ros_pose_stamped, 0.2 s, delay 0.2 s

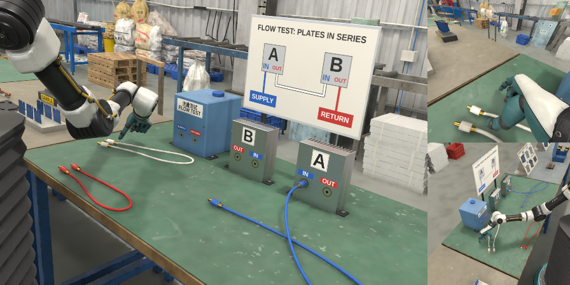R 645 -290 865, 15 52 -84, 96 -28 0, 49, tips 15 3 124, 15 91 125, 7 43 74, -10 40 66, -22 39 59. Base. Camera -800 -544 1347, 94 -4 -33, -2 -100 7
pose: {position: {x: 0.6448, y: -0.2896, z: 0.8655}, orientation: {x: -0.769, y: -0.574, z: -0.226, w: 0.168}}
gripper: {position: 0.0492}
thumb: {thumb_x: 0.0147, thumb_y: 0.0027, thumb_z: 0.1245}
index: {index_x: 0.0151, index_y: 0.0909, index_z: 0.1253}
middle: {middle_x: 0.0065, middle_y: 0.0430, middle_z: 0.0742}
ring: {ring_x: -0.0099, ring_y: 0.0403, ring_z: 0.0659}
little: {little_x: -0.0216, little_y: 0.0390, little_z: 0.0592}
base: {forward: 0.0000, left: 0.0000, turn_left: 0.000}

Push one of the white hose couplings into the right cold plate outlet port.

pose: {position: {x: 0.6515, y: -0.2626, z: 0.8392}, orientation: {x: -0.784, y: -0.565, z: -0.211, w: 0.150}}
gripper: {position: 0.0494}
thumb: {thumb_x: 0.0147, thumb_y: 0.0026, thumb_z: 0.1245}
index: {index_x: 0.0151, index_y: 0.0911, index_z: 0.1253}
middle: {middle_x: 0.0065, middle_y: 0.0430, middle_z: 0.0743}
ring: {ring_x: -0.0099, ring_y: 0.0403, ring_z: 0.0660}
little: {little_x: -0.0211, little_y: 0.0397, little_z: 0.0587}
base: {forward: 0.0001, left: 0.0001, turn_left: 0.000}
